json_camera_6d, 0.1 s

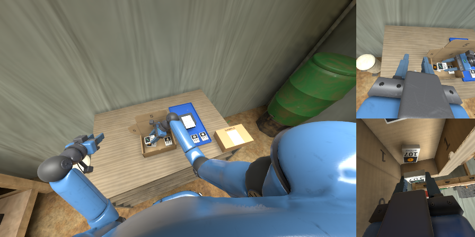R -178 136 820, -64 61 46, 29 75 -59, 49. L -395 89 576, -10 -28 95, 99 -10 8, 36. Base. Head -17 52. Camera 1631, 0 -62 -79
{"right": {"position": [-0.178, 0.136, 0.820], "rotation": [0.711, 0.249, 0.658, 0.286, 0.752, -0.594], "gripper": 0.049}, "left": {"position": [-0.395, 0.089, 0.576], "rotation": [-0.071, -0.954, -0.292, 0.992, -0.097, 0.075], "gripper": 0.036}, "base": [0.000, 0.000, 0.000], "head": [-0.298, 0.907]}

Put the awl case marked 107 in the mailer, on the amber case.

{"right": {"position": [-0.176, 0.157, 0.848], "rotation": [0.712, 0.250, 0.657, 0.284, 0.753, -0.593], "gripper": 0.046}, "left": {"position": [-0.395, 0.089, 0.576], "rotation": [-0.070, -0.954, -0.292, 0.992, -0.096, 0.075], "gripper": 0.036}, "base": [0.000, 0.000, 0.000], "head": [-0.298, 0.907]}
